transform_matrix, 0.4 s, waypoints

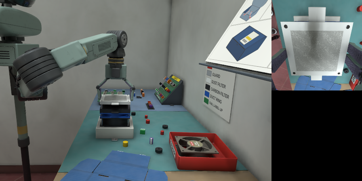R 568 -19 143, 0 0 -100, 100 1 0, 119. Base. Camera 592 -880 366, 7 98 -21, 100 -6 3
matrix: -0.012 1.000 0.000 0.568 1.000 0.012 0.002 -0.019 0.002 0.000 -1.000 0.143; gripper: 0.119
base: 0.000 0.000 0.000

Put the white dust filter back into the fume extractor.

matrix: -0.011 1.000 0.000 0.568 1.000 0.011 0.003 -0.019 0.003 0.000 -1.000 0.139; gripper: 0.110
